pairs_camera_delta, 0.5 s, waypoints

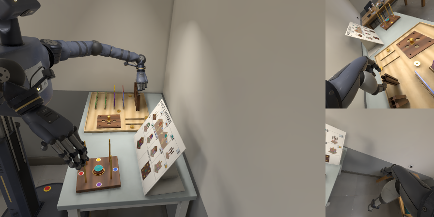R -254 114 549, -11 86 50, 96 23 -18, 96, tips 15 -12 123, 21 106 124, 4 106 125, -13 107 122, -28 104 102. L -167 -118 1487, -11 86 50, -21 -51 84, 23, tips 15 -21 125, 15 -74 125, 6 -43 74, -10 -40 66, -21 -39 60. Base. Camera 817, 11 -86 -50

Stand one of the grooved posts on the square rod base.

R: position x=+0 y=+0 z=+0 thumb thumb_x=+0 thumb_y=+0 thumb_z=+0 | L: position x=-2 y=+20 z=+13 rotation rx=+0.2 ry=+0.2 rz=+0.7 grip=-3 thumb thumb_x=+0 thumb_y=-3 thumb_z=+0 index index_x=+0 index_y=+3 index_z=+1 middle middle_x=+0 middle_y=+0 middle_z=+0 little little_x=+0 little_y=+0 little_z=+0 | base forward=+0 left=+0 turn_left=+0.0
